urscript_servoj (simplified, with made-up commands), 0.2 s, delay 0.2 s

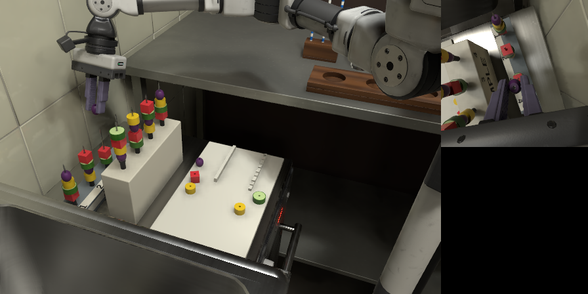R joints 20 90 -91 75 108 -77 -56, 793 268 211, -13 35 -93, 94 34 0, 19. Torso joints 662. Base. Camera 54 607 664, 57 -57 -59, -70 -71 1
servoj([0.3425, 1.5698, -1.5823, 1.3159, 1.8925, -1.3412, -0.9861])
rq_move(211)
set_torso([0.662])
set_base([0.000, 0.000, 0.0000])

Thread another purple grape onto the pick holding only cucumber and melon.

servoj([0.3399, 1.5179, -1.6004, 1.3074, 1.8524, -1.3139, -1.0003])
rq_move(218)
set_base([0.000, 0.000, 0.0001])
